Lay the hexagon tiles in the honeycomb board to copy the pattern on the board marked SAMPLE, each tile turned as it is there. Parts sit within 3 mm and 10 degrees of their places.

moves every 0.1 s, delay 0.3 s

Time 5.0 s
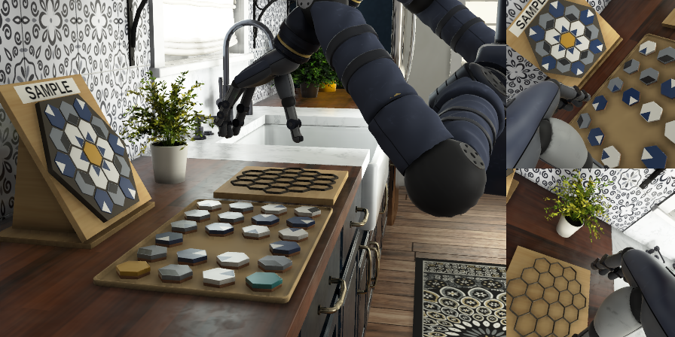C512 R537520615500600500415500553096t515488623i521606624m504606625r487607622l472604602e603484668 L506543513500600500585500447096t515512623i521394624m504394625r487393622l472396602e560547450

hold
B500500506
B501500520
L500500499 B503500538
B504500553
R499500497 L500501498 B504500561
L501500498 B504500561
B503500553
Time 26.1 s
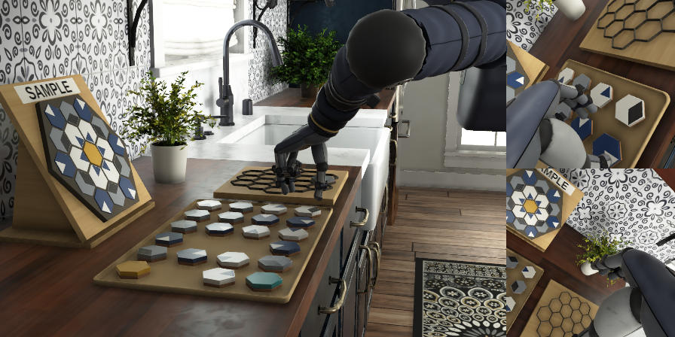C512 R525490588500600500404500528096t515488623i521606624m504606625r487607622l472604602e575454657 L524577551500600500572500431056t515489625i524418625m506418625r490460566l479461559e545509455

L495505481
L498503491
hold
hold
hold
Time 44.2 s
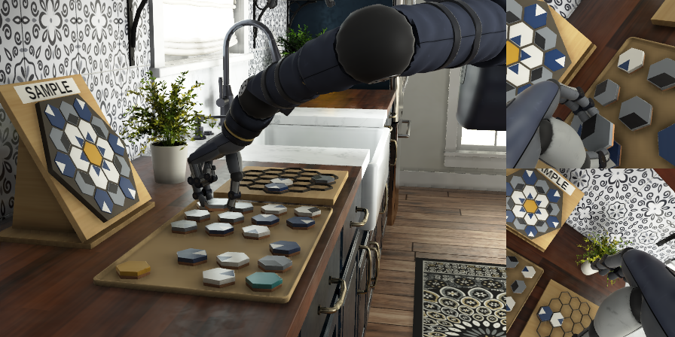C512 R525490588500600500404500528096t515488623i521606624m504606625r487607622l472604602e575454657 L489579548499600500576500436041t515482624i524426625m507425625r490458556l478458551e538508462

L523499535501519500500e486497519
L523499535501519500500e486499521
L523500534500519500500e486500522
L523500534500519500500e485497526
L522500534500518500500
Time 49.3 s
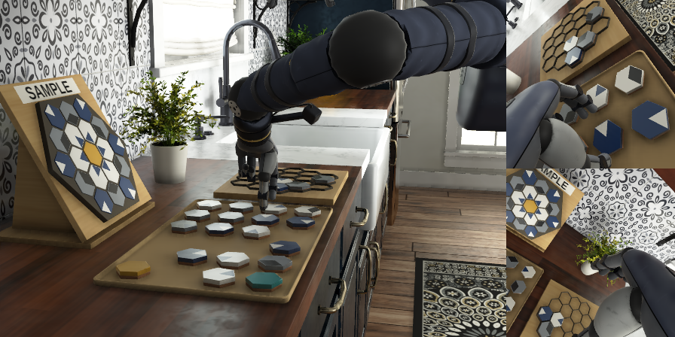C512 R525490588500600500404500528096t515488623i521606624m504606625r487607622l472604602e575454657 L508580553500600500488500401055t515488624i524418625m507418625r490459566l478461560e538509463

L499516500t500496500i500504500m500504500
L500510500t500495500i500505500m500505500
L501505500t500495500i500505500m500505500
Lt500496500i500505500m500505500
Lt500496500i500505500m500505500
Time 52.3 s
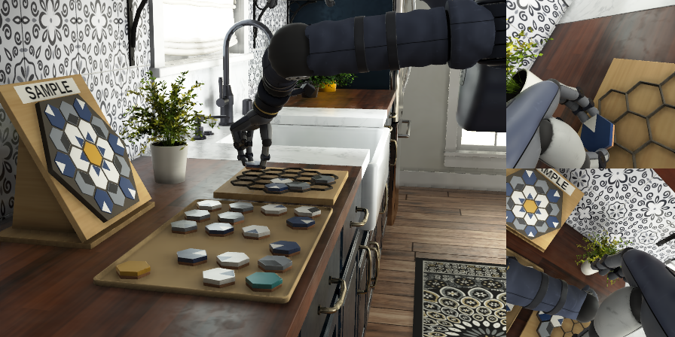C512 R525490588500600500404500528096t515488623i521606624m504606625r487607622l472604602e575454657 L503580638500600500566500425042t515482624i524426625m506425625r490458556l478458551e523514543

hold
hold
L500500500
hold
L500505501
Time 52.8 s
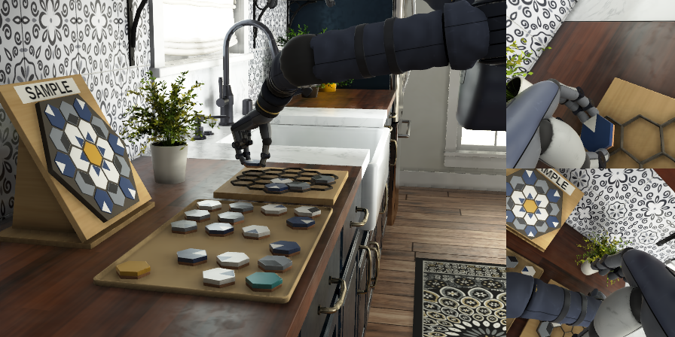C512 R525490588500600500404500528096t515488623i521606624m504606625r487607622l472604602e575454657 L502581645500600500572500431042t515482624i524426625m506425625r490458556l478458551e526517549

L500509501e503512500
L500510501e504516500
L500509500t501491499i499504499m500504499r500499500e503513499
L500506500t500497500i500501500m500501500e502508499
Lt500501500i500499500m500499500r500501500e502508498
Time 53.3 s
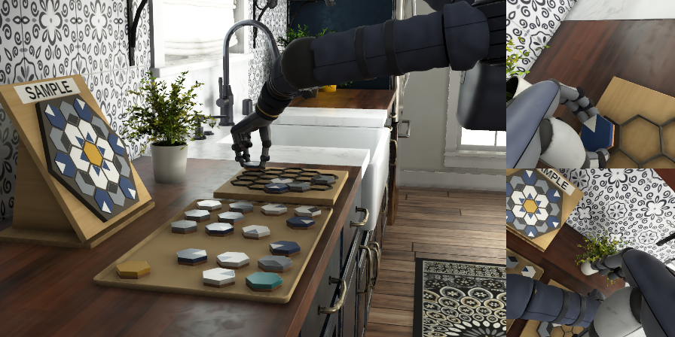C512 R525490588500600500404500528096t515488623i521606624m504606625r487607622l472604602e575454657 L502583646500600500572500431042t515482624i524426625m506425625r490458556l478458551e527521549

L500501500t500502500i500498500m500498500r500501500
Lt500503500i500497500m500497500
L500499500t500504500i500496500m500496500
L500497500t500505500i500495500m500495500r500500503l501502502e501504498
L500493500t500503500r500501503l501502505e500502497
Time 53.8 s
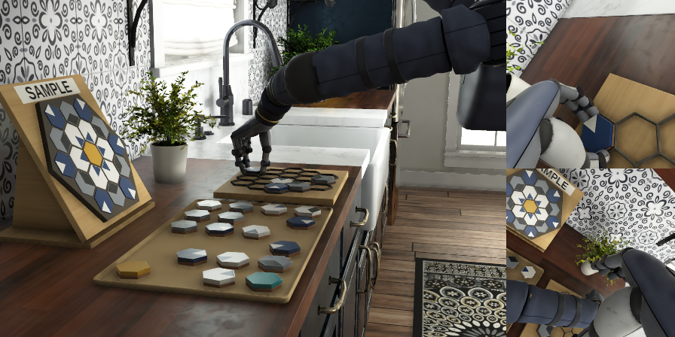C512 R525490588500600500404500528096t515488623i521606624m504606625r487607622l472604602e575454657 L502586646500600500572500431046t515484624i524424625m506423625r490458556l478458550e528525549

L500489498r500501507l500501504e497495496
L498484494l500501503
L496482487r500500504l500500503
L491485475500501500500r500500502l500500503
L487490463r500500502
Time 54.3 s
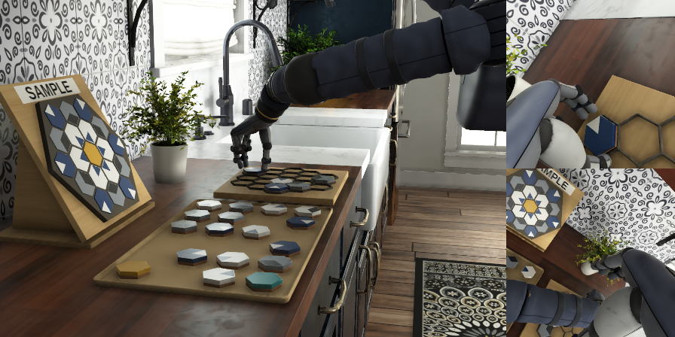C512 R525490588500600500404500528096t515488623i521606624m504606625r487607622l472604602e575454657 L502582645500600500572500431056t514489624i524418625m506418625r490460562l478460555e526524547

L484495454500501499500l501500502
L484498452e490497452
L484500451e493496452
L484500452500501500500e496496453
L484500452
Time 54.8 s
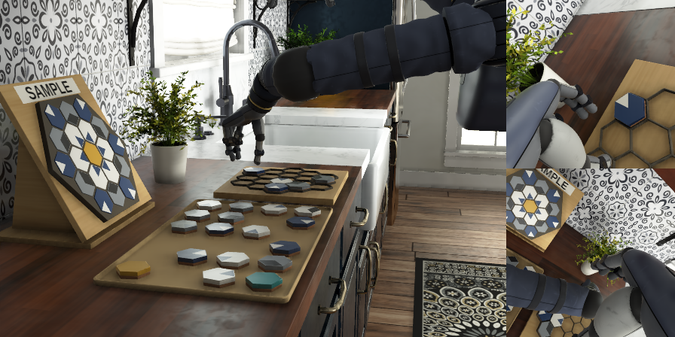C512 R525490588500600500404500528096t515488623i521606624m504606625r487607622l472604602e575454657 L497576630500600500571500430056t514489624i524418625m506418625r490460565l478461558e521522532

L483500451
L483502451
L484504452e507496458
L485506455500501500500e508496463
L486507459e509498467
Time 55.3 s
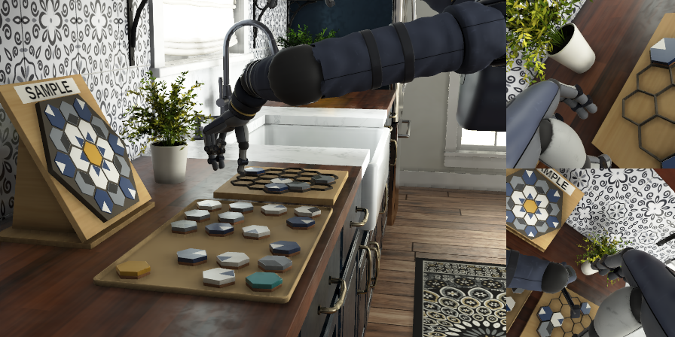C512 R525490588500600500404500528096t515488623i521606624m504606625r487607622l472604602e575454657 L488576604500600500571501429056t514489624i524418625m506418625r490459566l479461559e520520507

L490507470
L494505482
L497503492
hold
hold
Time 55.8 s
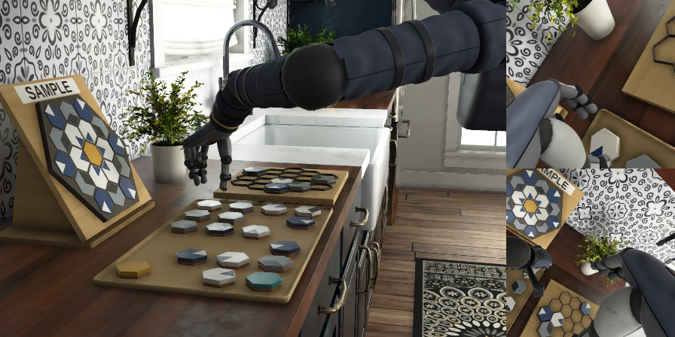C512 R525490588500600500404500528096t515488623i521606624m504606625r487607622l472604602e575454657 L481579581500600501570501429056t514489624i524418625m506418625r490459566l479461559e524520488

hold
L500509499500499500500
L499518499500498500500
L500520499
L500516500t501495500i500504500m500504500
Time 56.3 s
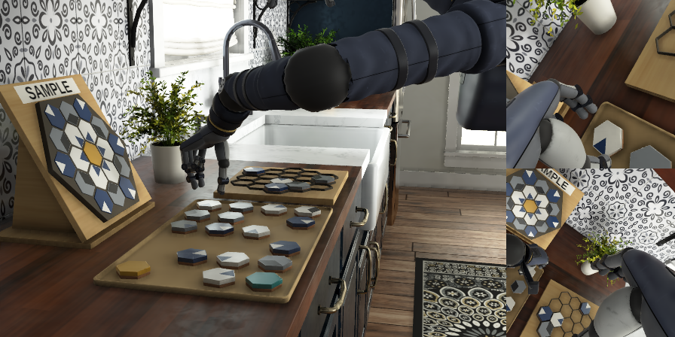C512 R525490588500600500404500528096t515488623i521606624m504606625r487607622l472604602e575454657 L480580579500600500570500429056t514489624i524418625m506418625r490459566l479461559e525520487

L500510500i500505500m500505500
L501505500t500495500i500505500m500505500
Lt500496500i500505500m500505500
Lt500496500i500505500m500505500
Lt500501500i500501500m500502500
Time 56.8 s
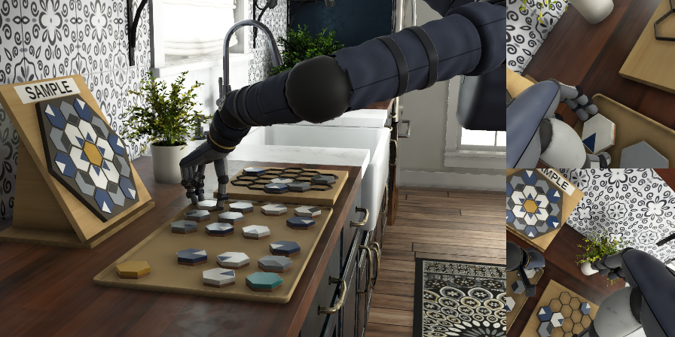C512 R525490588500600500404500528096t515488623i521606624m504606625r487607622l472604602e575454657 L480588579500600500571500430049t515485624i524422625m506421625r490459566l479461559e525524488

L500499500t500496500i500501500m500501499
L500493500t501491499i499503500m500503499r500500498l500500498
L501486501t501487498i499505499m500505498r500500497
L504481506t501489498r500500497l501500497
L509480512t500488498i500507499m500507499r500500497e495490507
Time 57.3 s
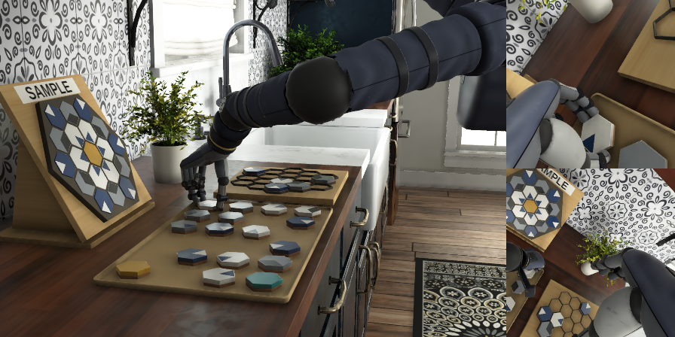C512 R525490588500600500404500528096t515488623i521606624m504606625r487607622l472604602e575454657 L480588579500600500571500430044t515483625i524425625m506425625r490460566l479461559e526524488

L517483524r500500497l501499498e493492515
L524488534r500500497l500500498
L530494541r500500497l500500498
L532498544
L533500545t501488498r500499497l500499498
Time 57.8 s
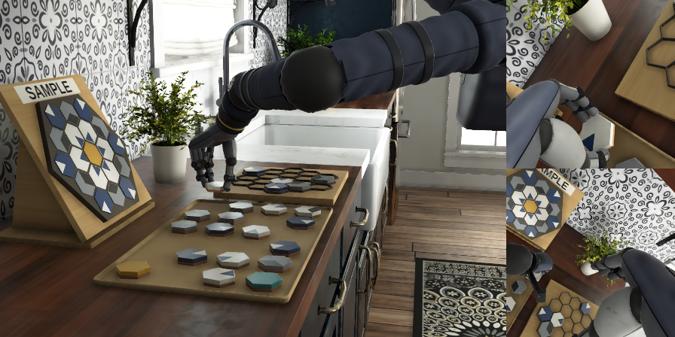C512 R525490588500600500404500528096t515488623i521606624m504606625r487607622l472604602e575454657 L485580586500600500571500430041t515482624i524426625m507426626r490460561l479460555e524520490

L532500545e495503543
L532500545
L533500545r500499499l500499499
L533501545
L532502544500499500500
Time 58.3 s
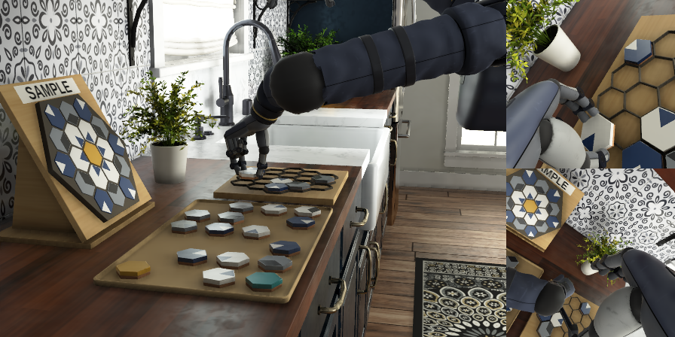C512 R525490588500600500404500528096t515488623i521606624m504606625r487607622l472604602e575454657 L504579613500600500571500430041t515482624i524426625m507426626r490459557l478459552e520524514

L531503541r499499499e509503545
L528503537
L520503528
L513503517
L505501507
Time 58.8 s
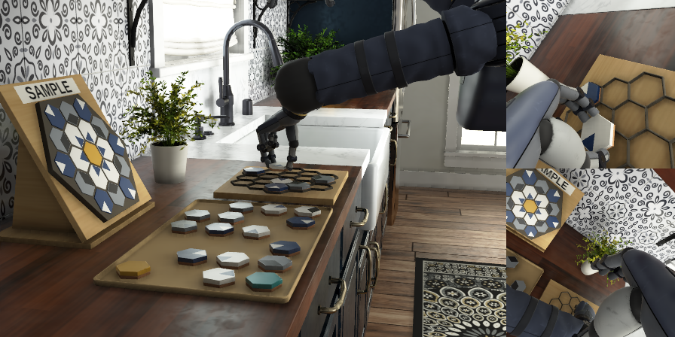C512 R525490588500600500404500528096t515488623i521606624m504606625r487607622l472604602e575454657 L520580635500600500572500430041t515482624i524426625m507426626r490458556l478458551e524527538

L501500501
hold
hold
L501505501
L501510501
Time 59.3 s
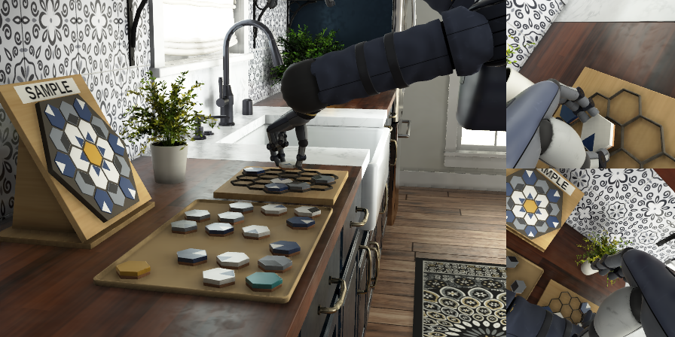C512 R525490588500600500404500528096t515488623i521606624m504606625r487607622l472604602e575454657 L523581640500600500572500430041t515482624i524426625m507426626r489458556l478458551e526528543

L500511501
L500508500t501491499i499505499m499505499
L500505499t500497500i500502500m500502500
L500503499t500501500i500499500m500499500
Lt500502500i500498500m500498500
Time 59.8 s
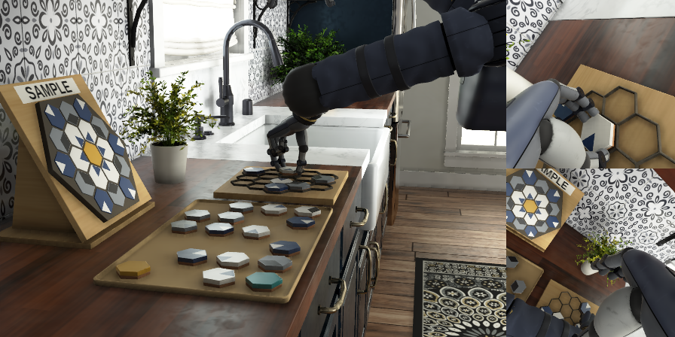C512 R525490588500600500404500528096t515488623i521606624m504606625r487607622l472604602e575454657 L524585640500600500572500430042t515482624i524426625m507426626r489458556l478458551e527530543

L500501500t500503500i500496500m500496500
L500500500t500504500i500496500m500496500
L500498500t500504500i500494500m500494500r500500503l501502502
L500493500i500496500r500501504l501502503
L500488499t500501500m500498500r500502507l500502506
